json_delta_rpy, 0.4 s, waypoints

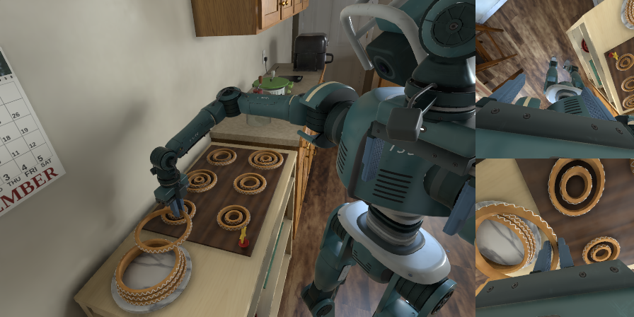R 492 -383 118, -2 0 -100, -81 -59 1, 15. L 245 154 471, 0 0 -100, 0 -100 0, 110. Base. Camera 552 310 715, -33 -78 -53, -90 43 -7

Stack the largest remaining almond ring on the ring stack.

{"right": {"position": {"x": 60.0, "y": 57.0, "z": -0.4}, "rotation": {"roll": -0.2, "pitch": -0.7, "yaw": -3.9}, "grip": 0.09}, "left": {"position": {"x": 0.0, "y": 0.1, "z": -0.1}}, "base": {"forward": -0.2, "left": -0.3, "turn_left": 0.0}}
